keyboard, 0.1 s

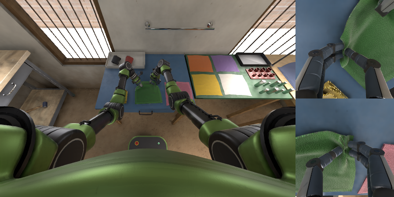R 71 798 568, 6 100 2, 97 -7 24, 13, tips 0 -14 143, 12 16 146, -12 16 146. L -78 771 535, 17 96 21, 71 3 -70, 1, tips 0 8 143, 12 -10 145, -12 -9 145. Base. Head 0 63. Camera 1575, 0 89 45, 100 0 0

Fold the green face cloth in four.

R> a1 s1 z5 thumb 0 -2 0 L> x1
